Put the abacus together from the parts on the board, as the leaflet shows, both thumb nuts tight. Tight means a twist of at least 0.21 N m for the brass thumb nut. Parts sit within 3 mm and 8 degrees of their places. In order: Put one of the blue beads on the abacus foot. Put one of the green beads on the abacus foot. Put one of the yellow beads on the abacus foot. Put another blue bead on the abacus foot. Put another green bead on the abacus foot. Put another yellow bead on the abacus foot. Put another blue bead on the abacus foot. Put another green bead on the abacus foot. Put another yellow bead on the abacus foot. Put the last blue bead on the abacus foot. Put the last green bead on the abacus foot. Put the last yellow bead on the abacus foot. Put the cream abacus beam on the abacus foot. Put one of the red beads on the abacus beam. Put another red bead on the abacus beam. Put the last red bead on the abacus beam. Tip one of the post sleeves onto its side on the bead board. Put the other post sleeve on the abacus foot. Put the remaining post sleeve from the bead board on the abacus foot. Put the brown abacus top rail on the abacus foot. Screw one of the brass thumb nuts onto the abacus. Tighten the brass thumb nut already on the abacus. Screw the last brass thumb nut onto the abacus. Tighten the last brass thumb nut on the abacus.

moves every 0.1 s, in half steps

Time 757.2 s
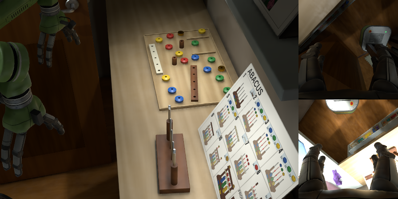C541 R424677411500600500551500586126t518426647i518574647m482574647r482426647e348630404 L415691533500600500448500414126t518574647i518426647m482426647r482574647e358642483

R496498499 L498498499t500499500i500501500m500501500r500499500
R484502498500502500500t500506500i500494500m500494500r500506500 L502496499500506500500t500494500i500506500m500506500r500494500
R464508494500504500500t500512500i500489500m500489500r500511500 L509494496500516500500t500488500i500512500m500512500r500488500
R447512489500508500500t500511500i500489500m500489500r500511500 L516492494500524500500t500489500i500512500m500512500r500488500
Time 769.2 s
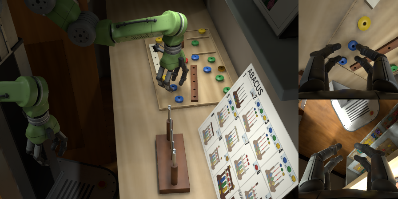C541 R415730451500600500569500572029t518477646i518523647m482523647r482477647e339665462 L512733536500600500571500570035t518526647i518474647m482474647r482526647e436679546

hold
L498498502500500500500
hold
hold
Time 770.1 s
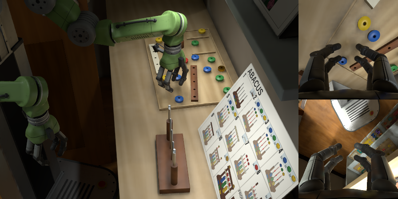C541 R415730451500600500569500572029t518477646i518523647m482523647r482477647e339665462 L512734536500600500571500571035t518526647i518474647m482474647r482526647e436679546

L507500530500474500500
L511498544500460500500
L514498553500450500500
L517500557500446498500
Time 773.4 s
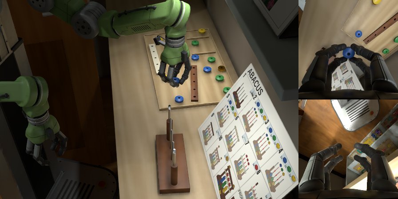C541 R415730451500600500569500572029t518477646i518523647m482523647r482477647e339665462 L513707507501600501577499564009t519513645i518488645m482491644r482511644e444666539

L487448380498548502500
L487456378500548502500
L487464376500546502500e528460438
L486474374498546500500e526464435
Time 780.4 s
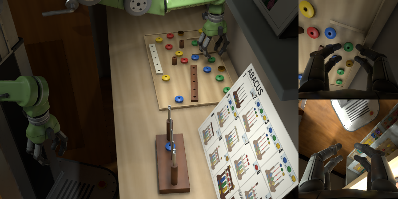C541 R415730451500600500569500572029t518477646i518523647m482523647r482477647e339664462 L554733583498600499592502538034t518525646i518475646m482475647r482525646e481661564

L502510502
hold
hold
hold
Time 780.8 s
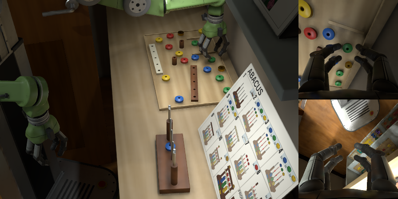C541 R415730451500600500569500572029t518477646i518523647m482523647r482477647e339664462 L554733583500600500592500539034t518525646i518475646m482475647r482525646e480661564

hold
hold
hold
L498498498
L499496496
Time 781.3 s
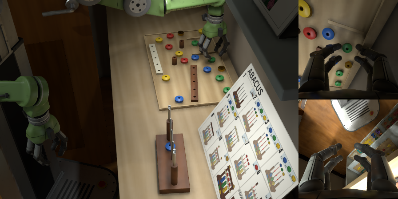C541 R415730451500600500569500572029t518477646i518523647m482523647r482477647e339664462 L555734583500600500592500539034t518525646i518475646m482475647r482525646e480661564

hold
hold
hold
L496514499t500495500i500505500m500506500r500495500
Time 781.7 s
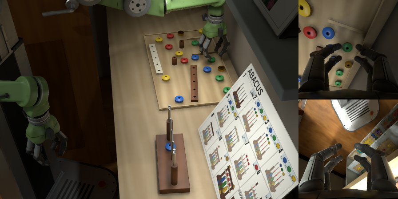C541 R415730451500600500569500572029t518477646i518523647m482523647r482477647e339664462 L555733583500600500592500539034t518525646i518475646m482475647r482525646e480661564

L496530499t500490500i500510500m500511500r500489500
L496536499t500489500i500511500m500512500r500488500
L498530500t500499500i500503500m500503499r500497499
L496518497t500495498i500508497m500509497r500491497
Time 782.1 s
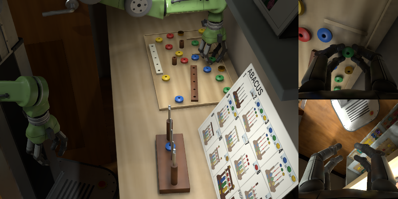C541 R415730451500600500569500572029t518477646i518523647m482523647r482477647e339664462 L554741583500600500592500539017t518517646i518484646m482485646r482515646e481662564

Lt501500500i500499500m500501500r500499500
Lt500495499i500506499m500506499r500494499
L498500500t500492498i500510497m500510497r500490497
Lt500489496i500515494m500515494r500485494
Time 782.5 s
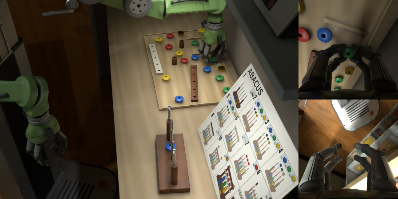C541 R415730451500600500569500572029t518477646i518523647m482523647r482477647e339664462 L554741583500600500592500539009t519513645i518488645m482490645r482511645e481662564

L498496500m500513494r500487494
L494474489
L490448474
L477438440
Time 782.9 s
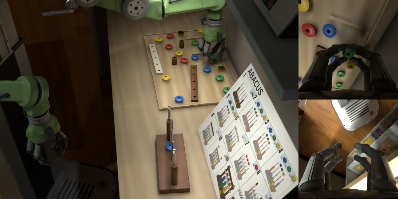C541 R415730451500600500569500572029t518477646i518523647m482523647r482477647e339664462 L553734579501600500592499539006t520511645i518489645m482492644r482510645e479663562

L464442407e456528457
L455448386e455530450
Re500500500 L456450382e459516453
L456452382498502502500
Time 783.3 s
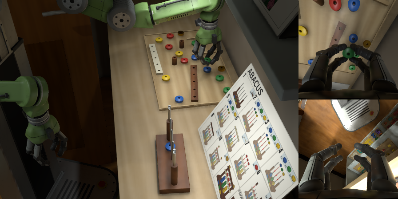C541 R415730451500600500569500572029t518477646i518523647m482523647r482477647e339664462 L545724556501600501592498539006t520511645i518489645m482492644r482510645e469669553

L456452382
L456452382
L458450382
L458450382
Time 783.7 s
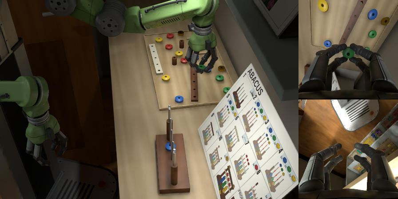C541 R415730451500600500569500572029t518477646i518523647m482523647r482477647e339664462 L536714532502600501593498538006t520511645i518489645m482492644r482510645e461668544

L456452382
L456454382
L456456382
L454460379
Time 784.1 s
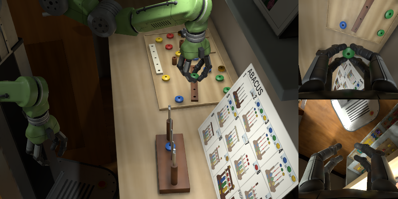C541 R415730451500600500569500572029t518477646i518523647m482523647r482477647e339664462 L528705508501600500593499538006t520511645i518489645m482492644r482510645e458663535

L455464377
L455468375
L455472375
L455480377
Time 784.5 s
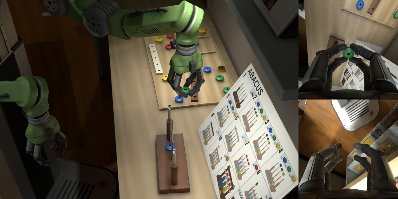C541 R415730450500600500569500572029t518477646i518523647m482523647r482477647e339664462 L519699482501600501593499538006t520511645i518489645m482492644r482510645e457657525

L453484377498502502500
L452488379
L456492384e502482438
L464502405e502490448
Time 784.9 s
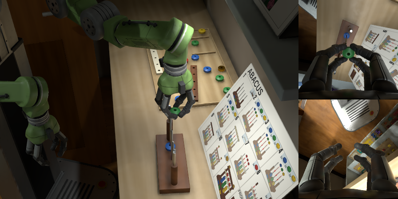C541 R415730450500600500569500572029t518477646i518523647m482523647r482477647e339664462 L509697457500600501593500537006t520511645i518489645m482492644r482510645e457652513

Re500504502 L474506433e500498462
L487504468
L495502491
hold
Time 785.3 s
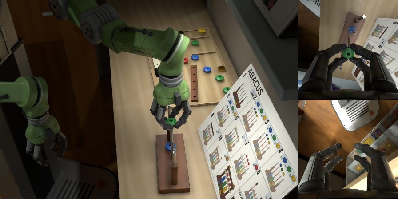C541 R415730450500600500569500572029t518477646i518523647m482523647r482477647e339665462 L507698450500600500593500537006t520511645i518489645m482492644r482510645e457651507

L499498504
hold
hold
hold
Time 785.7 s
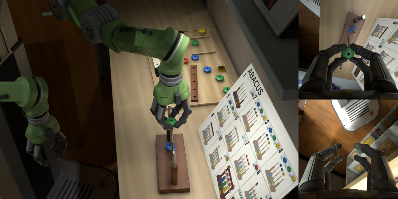C541 R415730450500600500569500572029t518477646i518523647m482523647r482477647e339665462 L507698451500600500593500537006t520511645i518489645m482492644r482510645e457651507

hold
L499500504
L499500506
hold
hold
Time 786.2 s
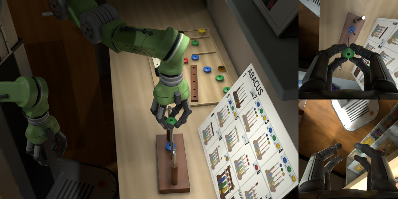C541 R415730450500600500569500572029t518477646i518523647m482523647r482477647e339665462 L507698451500600500593500537006t520511645i518489645m482492644r482510645e457651508

hold
L500518502
L500536502
L500544502
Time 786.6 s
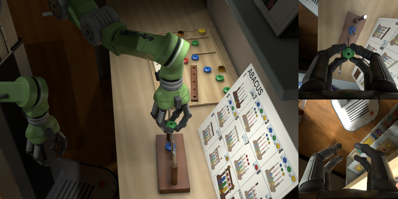C541 R415730450500600500569500572029t518477646i518523647m482523647r482477647e339665462 L507703451500600500593500537006t520511645i518489645m482492644r482510645e457653508

L500540502
L500550502
L497566504
L497578504
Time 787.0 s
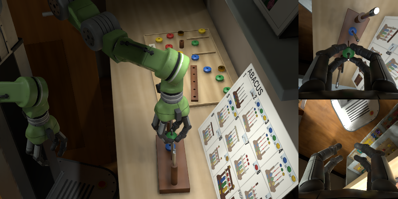C541 R415730450500600500569500572029t518477646i518523647m482523647r482477647e339665462 L508715451500600500593500537006t520511645i518489645m482491644r482510645e457658508

L497582504
L497570504
L497552504
L497528504
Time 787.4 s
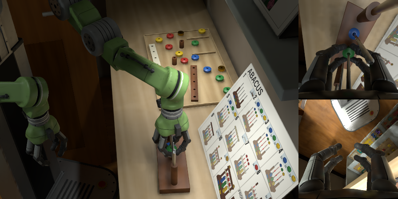C541 R415730450500600500569500572029t518477646i518523647m482523647r482477647e339665462 L508728451500600500593500537006t520511645i518489645m482491644r482510645e456663509

hold
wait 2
Lt499495498i500509496m500508497r500491496
Lt499503500i500500499m500498500r500500499
Lt499511502i500489502m500487502r500511502
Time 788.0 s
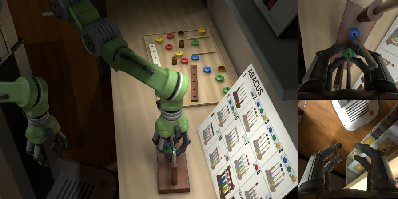C541 R415730450500600500569500572029t518477646i518523647m482523647r482477647e339665462 L508729451500600500593500537007t519512645i518489645m482491644r482511645e456664509

L499492504t499514502i500486502m500484502r500515502
L499468504t499513501i500485502m500484502r500515502
L500436502t500506500i500492501m500491501r500509501
L498402502t500501500i500498500m500497500r500503500
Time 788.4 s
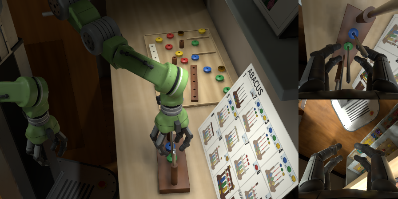C541 R415730450500600500569500572029t518477646i518523647m482523647r482477647e339665462 L508723451500600500593500537037t518527647i518474647m482474647r482526647e456662509

L497378504502500500500
L498378526502502500500r500499500
L499396555502504500500r500499500
L499446595502506502500
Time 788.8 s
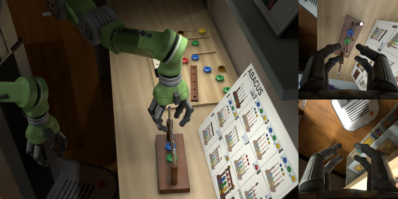C541 R415730450500600500569500572029t518477646i518523647m482523647r482477647e339665462 L507699456501600500593499536036t518526647i518474646m482474646r482526647e455654512

L501490624502508502500
Re500498500 L499524635502508502500e467542580
L499538635502508502500
L499546634502508502500
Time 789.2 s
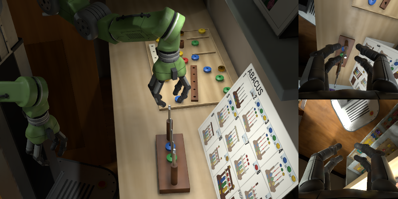C541 R415730451500600500569500572029t518477646i518523647m482523647r482477647e339664462 L507701482501600499595500531036t518526647i518474646m482474646r482526647e448661527

L499546632502508500500
L497546631502508500500
L497546631502508500500
L499546632502508500500
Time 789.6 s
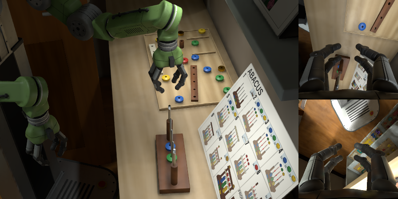C541 R415730451500600500569500572029t518477646i518523647m482523647r482477647e339664462 L507711509501600499597500525036t518526647i518474646m482474646r482526647e439669540

L499546632502508500500
L499546632502508500500
L499546632502508500500
L498548629502508500500
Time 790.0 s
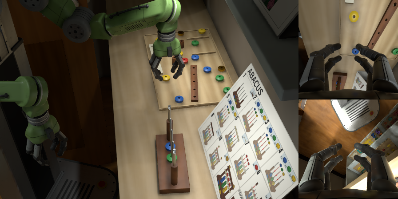C541 R415730451500600500569500572029t518477646i518523647m482523647r482477647e339664462 L507720536500600499598500520036t518526647i518474646m482474646r482526647e433675547

L499550621504508501500
L498556589504506499500
L500558553502504498500
L499540522
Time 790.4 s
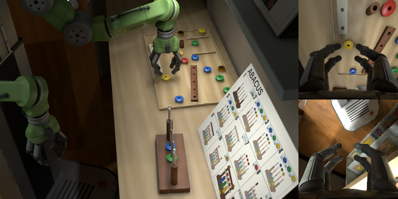C541 R415730451500600500569500572029t518477646i518523647m482523647r482477647e339664462 L506731554500600499599500515036t518526647i518474646m482474646r482526647e431681549

hold
hold
hold
hold
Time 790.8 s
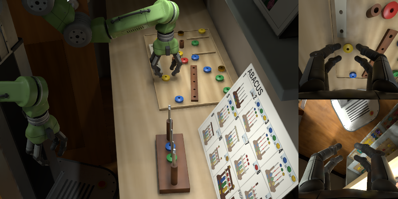C541 R415730451500600500569500572029t518477646i518523647m482523647r482477647e339664462 L506733555500600500599500515036t518526647i518474646m482474646r482526647e430681549

hold
L500502498
hold
hold
hold
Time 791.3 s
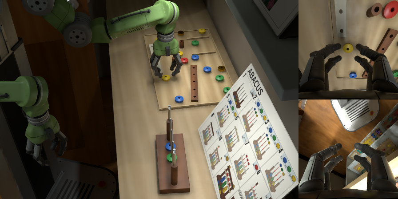C541 R415730451500600500569500572029t518477646i518523647m482523647r482477647e339664462 L507733555500600500599500515036t518526647i518474646m482474646r482526647e430681549

L498514500t500494500i500505500m500505500r500494500
L498528498t500488500i500511500m500511500r500488500
L500536498t500488500i500512500m500512500r500488500
L500532500t500494500i500505500m500505500r500494500
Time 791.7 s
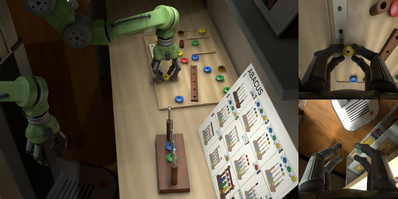C541 R415730451500600500569500572029t518477646i518523647m482523647r482477647e339664462 L507739555500600500599500515014t518514647i518484647m482484647r482515647e430683549

L500520500t500497500i500505500m500505500r500496500
Lt500496498i500505498m500504498r500494497
Lt500493497i500511496m500511496r500489496
Lt500490496i500514494m500514494r500485494
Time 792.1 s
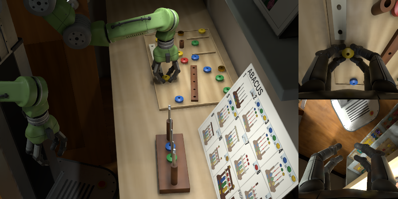C541 R415730451500600500569500572029t518477646i518523647m482523647r482477647e339664462 L506741555500600500599500515007t519511645i518488645m482488645r482511646e430683549

Lt500491496i500514494m500513495r500485494
L498496500t499491496i500514494m500513495
L498472489t499493497i500512495m500510496r500489495
L500444474
